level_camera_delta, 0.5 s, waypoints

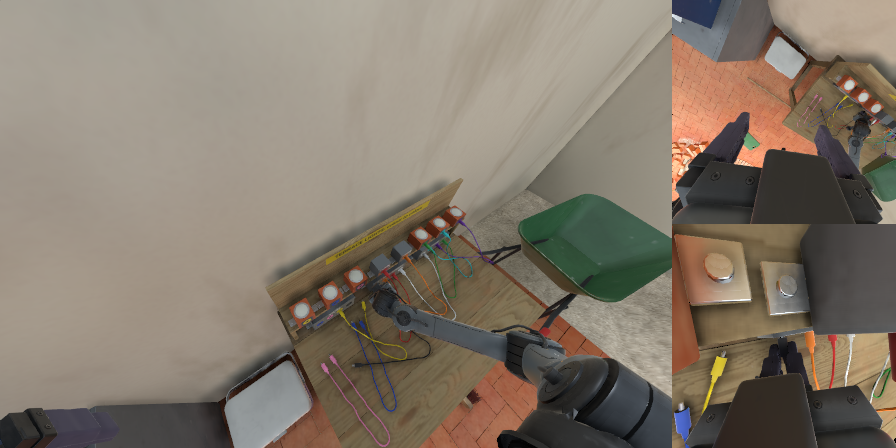R 186 900 353, 13 83 54, 75 -43 50, 13. L -264 303 -67, 0 100 0, 53 0 85, 94. Base. Camera 955, 0 79 61, 100 0 0

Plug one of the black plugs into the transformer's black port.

R490498514501498502488 L499499501500500500500 B500500500
